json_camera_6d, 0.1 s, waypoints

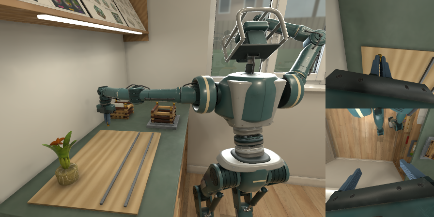R 550 -302 1092, 2 94 34, -99 6 -10, 110. L -361 89 1180, 2 94 34, 96 8 -27, 5. Base. Camera 550, -2 -94 -34
{"right": {"position": [0.550, -0.302, 1.092], "rotation": [0.116, 0.333, -0.936, -0.993, 0.056, -0.103], "gripper": 0.110}, "left": {"position": [-0.361, 0.089, 1.180], "rotation": [0.277, -0.328, 0.903, 0.961, 0.080, -0.266], "gripper": 0.005}, "base": [0.000, 0.000, 0.000]}

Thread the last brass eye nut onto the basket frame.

{"right": {"position": [0.550, -0.302, 1.092], "rotation": [0.116, 0.333, -0.936, -0.993, 0.055, -0.103], "gripper": 0.110}, "left": {"position": [-0.346, 0.067, 1.177], "rotation": [0.144, -0.336, 0.931, 0.989, 0.033, -0.141], "gripper": 0.000}, "base": [0.000, 0.000, -0.001]}
